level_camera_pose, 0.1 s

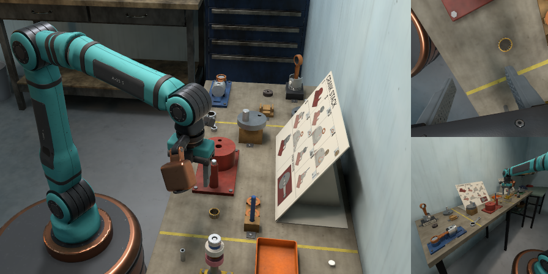R -40 726 898, 1 100 1, 94 0 -34, 69. Camera 853, 0 55 83, 100 1 0
R490682475501600501594500466069

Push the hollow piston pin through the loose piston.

R487688455500600500593500463069
